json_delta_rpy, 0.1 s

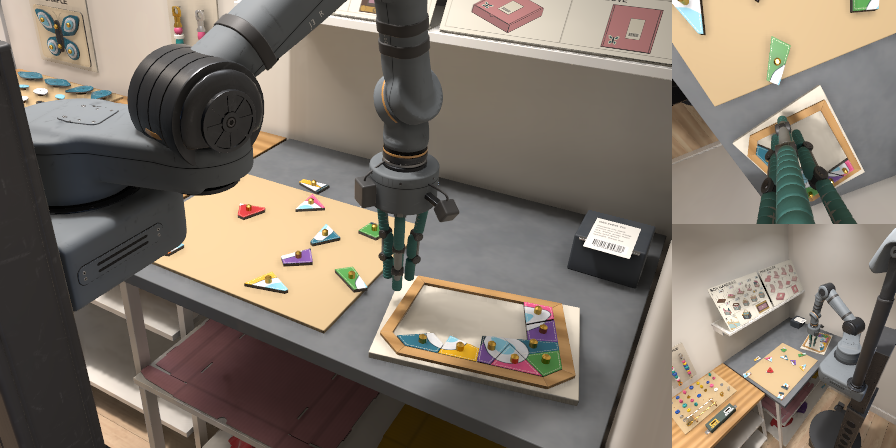R 432 -234 76, 3 0 -100, 93 38 3, 24. Base. Camera -350 -589 666, 74 45 -50, 52 -85 1

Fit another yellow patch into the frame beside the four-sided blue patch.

{"arm": {"position": {"x": 17.1, "y": 21.2, "z": 0.5}, "rotation": {"roll": -0.1, "pitch": -0.3, "yaw": 1.8}}}
